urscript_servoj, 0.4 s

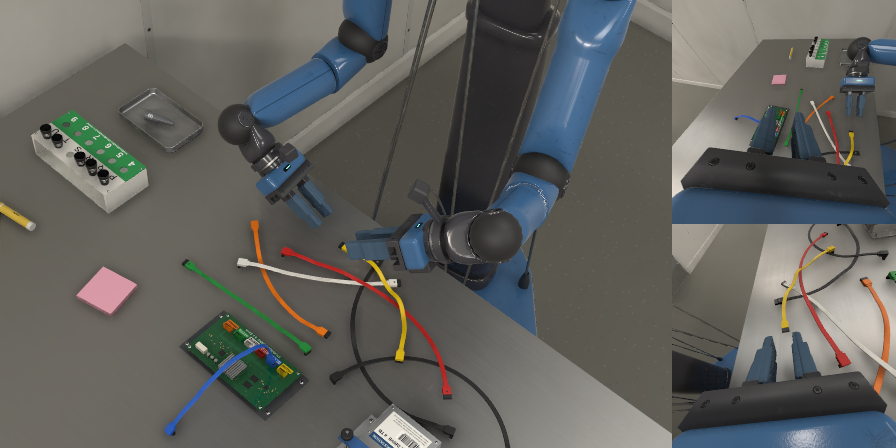R joints 13 -5 98 55 -101 86, 401 -105 50, 3 82 -57, 100 -3 0, 25. L joints 7 25 101 63 -101 104, 590 84 292, 21 -85 -48, -95 -6 -31, 25. Torso joints 747. Camera 1510 569 1589, -55 -32 -77, -54 84 4
servoj([0.2274, -0.0890, 1.7150, 0.9633, -1.7635, 1.5021]) # right
rq_move(187) # right
servoj([0.1260, 0.4286, 1.7544, 1.0964, -1.7604, 1.8066]) # left
rq_move(187) # left
set_torso([0.747])

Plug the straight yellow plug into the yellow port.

servoj([0.2274, -0.0893, 1.7162, 0.9620, -1.7632, 1.5041]) # right
servoj([0.2228, 0.4774, 1.6857, 1.4246, -1.7860, 2.3709]) # left
